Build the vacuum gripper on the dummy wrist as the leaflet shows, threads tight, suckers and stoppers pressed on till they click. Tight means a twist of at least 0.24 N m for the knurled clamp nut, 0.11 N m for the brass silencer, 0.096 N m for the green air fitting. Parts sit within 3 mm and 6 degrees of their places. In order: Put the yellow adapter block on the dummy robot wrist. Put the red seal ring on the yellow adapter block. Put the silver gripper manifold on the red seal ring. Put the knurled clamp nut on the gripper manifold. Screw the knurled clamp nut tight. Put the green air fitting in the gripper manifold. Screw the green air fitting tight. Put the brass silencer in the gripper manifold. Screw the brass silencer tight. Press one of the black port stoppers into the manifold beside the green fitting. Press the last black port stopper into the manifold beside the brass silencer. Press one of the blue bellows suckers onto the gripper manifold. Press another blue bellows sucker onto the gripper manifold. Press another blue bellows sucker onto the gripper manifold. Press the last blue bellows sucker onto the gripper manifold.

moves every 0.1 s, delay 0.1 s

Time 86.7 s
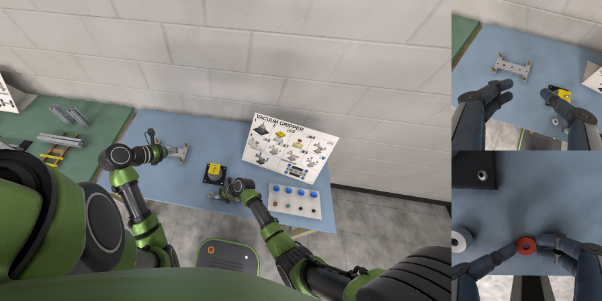C558 R505743315502600500600498495026t500478629i512521630m488521631e555656240 L440660345498579561600500502043t500530645i512470647m488470647e455656241

Rt500504501i500495500m500495500
Rt500499500i500495500m500498500
Rt500503498i500498499m500497498
Rt500510493i500493495m500492495
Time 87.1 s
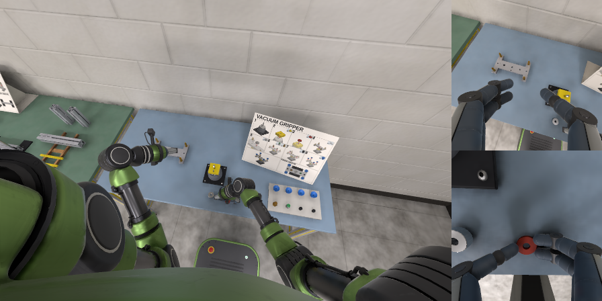C558 R505742315502600500600498495021t500479629i512517631m488518631e555656240 L439660345498579561600500502043t500530645i512470647m488470647e455656241

Rt500518489i500488493m500488493
Rt500518489i500487493m500487493
R500499499m500486493
R500497499i500486493
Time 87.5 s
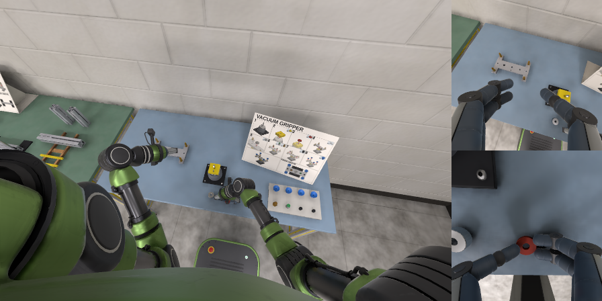C558 R505742315502600500600498495018t500482627i512517630m488518630e555656240 L439660345498579561600500502043t500530645i512470647m488470647e455656241

hold
hold
hold
R501499499
hold
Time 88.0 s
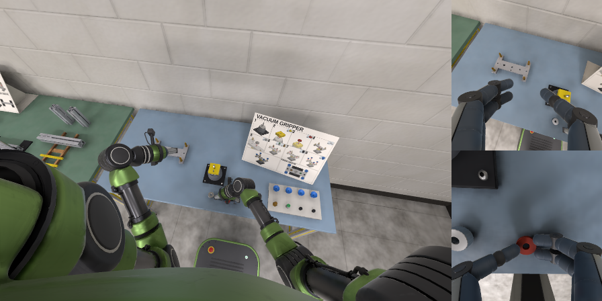C558 R505742315502600500600498495018t500482627i512517630m488518631e555656240 L439660345498579561600500502043t500530645i512470647m488470647e455656241

hold
R500488499
R500477500
R498465505
R495459512500499500500
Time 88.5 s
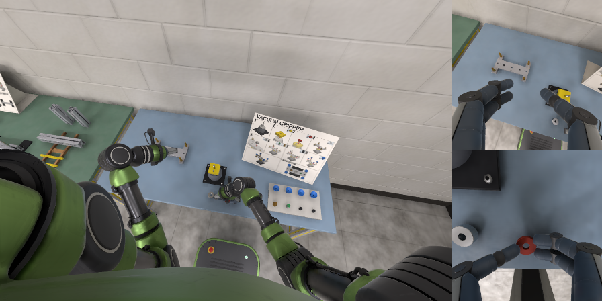C558 R505738315502600500600498495017t500483627i512517630m488517631e555656239 L439660345498579561600500502043t500530645i512470647m488470647e455656241

R491453522500498500500
R487450531t500514492i500487493
R484449538499498500500t500511495i500490495m500489494
R481450543499498500500
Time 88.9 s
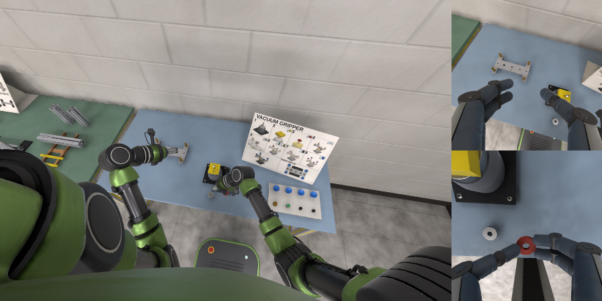C558 R502723322502600500600498496018t500482627i512517630m488517631e554656242 L439660345498579561600500502043t500530645i512470647m488470647e455656241

R477454547i500491495
R475459549500498500500
R474467551
R474475551
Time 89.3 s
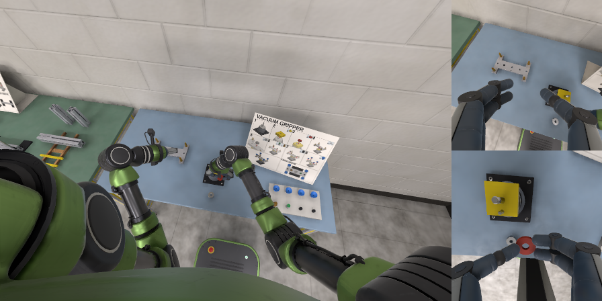C558 R495709337502600499600498498018t500482628i512516630m488517630e548653256 L439660344498579561600500502043t500530645i512470647m488470647e455656241

R479487543
R485498533
R492509519501500500500t500514491i500490495m500489494
R496513509t500515491m500488494
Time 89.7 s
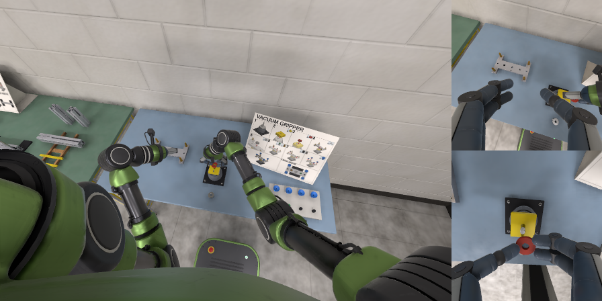C558 R489706351502600499600498499018t500482628i512516630m488517630e541646271 L440660344498579561600500502043t500530645i512470647m488470647e455656240

R499511502
R500506500t500515490
hold
hold
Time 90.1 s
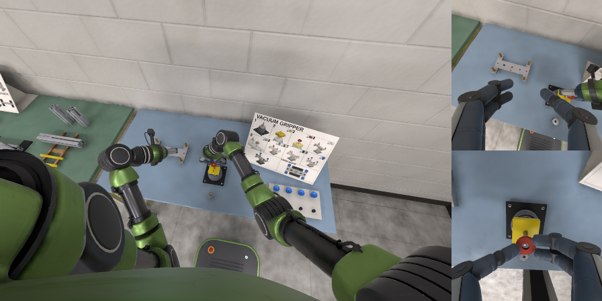C558 R488709353502600500600498499018t500482628i512516630m488517630e539644274 L440660344498579561600500502043t500530645i512470647m488470647e455656241

hold
hold
R501502499500500501500
R501504499499500502500
R502506499
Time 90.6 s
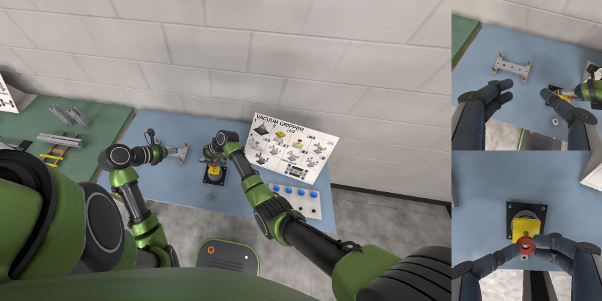C558 R488709353502600500600498499018t500482628i512516630m488517631e540644274 L440660344498579561600500502043t500530645i512470647m488470647e455656241

R501506500
R501508499
R501509499
R501507499
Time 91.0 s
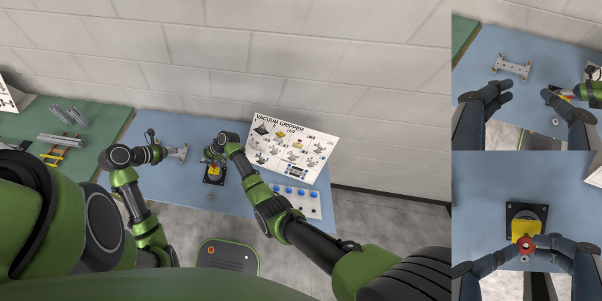C558 R488712353500600499600500499018t500482628i512516630m488517631e540643275 L439660344498579561600500502043t500530645i512470647m488470647e455656241

hold
hold
hold
hold
R501509499
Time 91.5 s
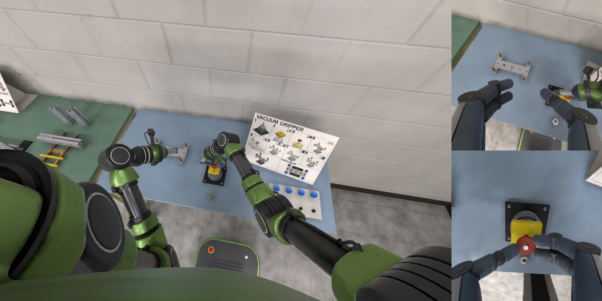C558 R488714353500600499600500499018t500482628i512516630m488518631e540643275 L440660344498579561600500502043t500530645i512470647m488470647e455656241

R501517499
R501520499
R501517499
hold
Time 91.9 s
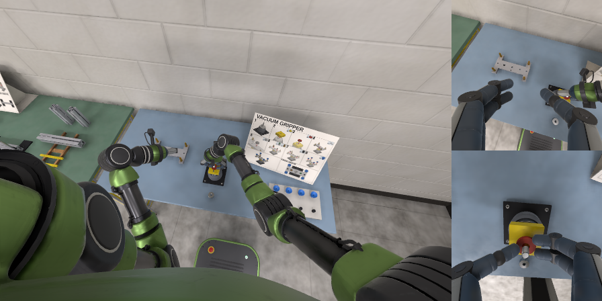C558 R488718353500600499600500499018t500481628i512516630m488518631e539643276 L440660344498579561600500502043t500530645i512470647m488470647e455656241

R501505499
hold
Rt500516489m500487493
Rt500518488i500488494m500485492
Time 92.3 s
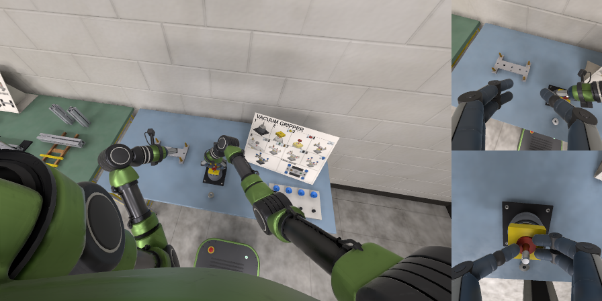C558 R488720353500600499600500499018t500482628i512516631m488518631e539642277 L440660344498579561600500502043t500530645i512470647m488470647e455656241

hold
Rt500510494i500493497m500492496
Rt500499500i500499500m500499500
Rt500498500i500501500m500501500
Rt500497500i500503500m500503500
Rt500496500i500505500m500505500
Rt500492501i500509500m500508500
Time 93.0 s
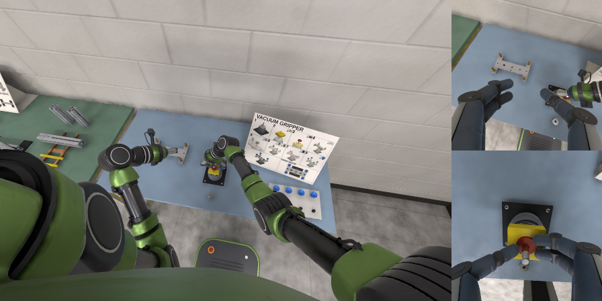C558 R488720353500600499600500499020t500481627i512517631m488518631e539642277 L440660344498579561600500502043t500530645i512470647m488470647e455656241

Rt500491502
hold
Rt500498501
hold
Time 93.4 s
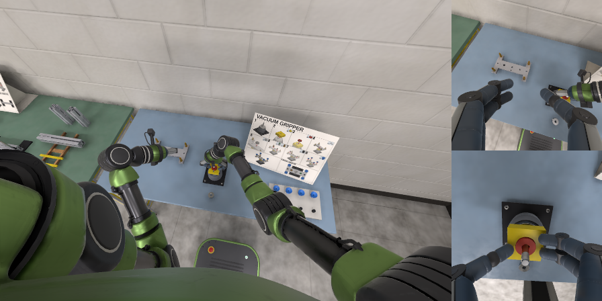C558 R488720353500600499600500499036t500472629i512525631m488526631e539642276 L440660344498579561600500502043t500530645i512470647m488470647e455656241

Rt500501500
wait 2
R501488499 L497508507500495498500t500509500i500491500m500491500
R501476499501500501500t500497500i500504500m500504500 L494517515500489495500t500515500i500486500m500486500
R504464498506500503500 L490526524499483492500
R508459498511500505500t500497500 L488531529499480491500t500508500
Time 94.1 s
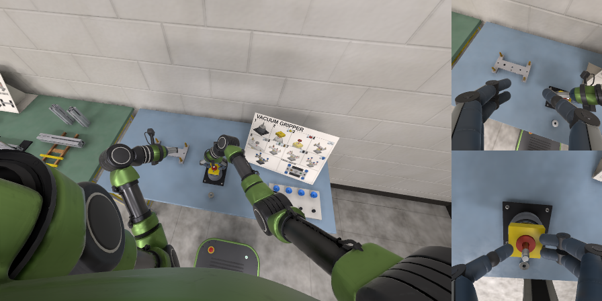C558 R488718353500600499600500499038t500472629i512527631m488527631e539643276 L439662346497579561600498506056t500537645i512464647m488464647e455656241

R515459495516501506500 L487533531499478491500
R521460494520501507500 L487534532500477490500
R529464492522501507500 L486535532500477490500
R536467491523501508500 L486535532500477490500
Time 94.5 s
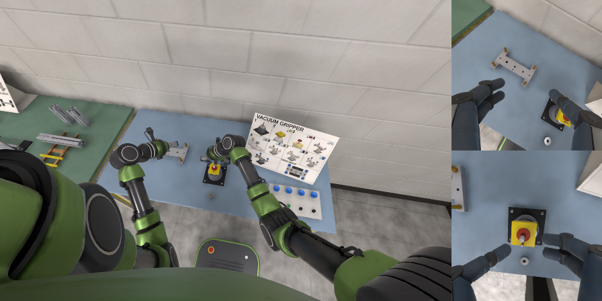C558 R491705353494599514600506499044t500469629i512530631m488530631e545649264 L434672356492581558595489529071t500545645i512457647m488457647e454656243

R543470489524502507500 L486535532499477491500
R549472488524503507500 L486535532498477491500
R554472485524504506500 L486535531497477492500
R559472484523504505500 L486534531496477492500
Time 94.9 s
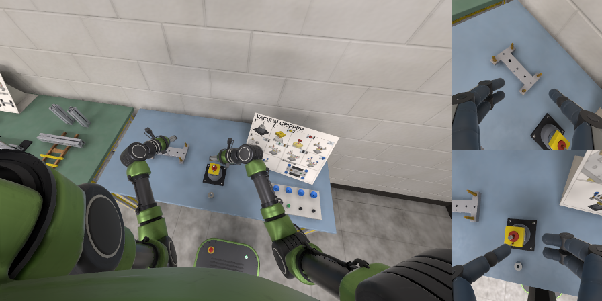C558 R503695351487591538599514500044t500469629i512530631m488530631e554655247 L430684367487583554583480552071t500545645i512457647m488457647e451657248

R562473482520505503500 L486534529494477493500
R564473482517505501500 L486534529493477493500
R564475482514506499500 L486533528492477494500
R564475482511507498500 L486532526490478495500
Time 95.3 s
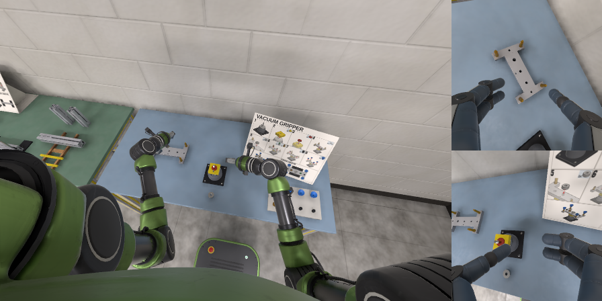C558 R522686346485580558598519499044t500469629i512530631m488530631e559657228 L425695376482588545566477572071t500545645i512457647m488457647e448657256

R564477481507508496500 L487531524489479496500
R564477480504509495500 L488530523488479497500
R564478480502510494500 L489530521488479497500
R564478479500510494500 L490529518488479497500
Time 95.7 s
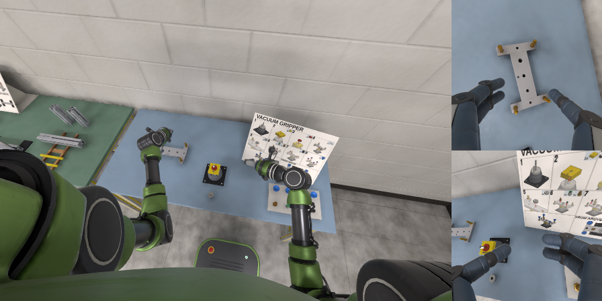C558 R542679341492574567598516493044t500469629i512530631m488530631e558656217 L420706384478593529546484588071t500545645i512457647m488457647e445655269

R564479478498510494500 L491528515488481498500
R563479477496510494500 L493527512489483498500
R563480475495511493500 L495524508492488499500
R562481473494511494500 L498520504495492500500
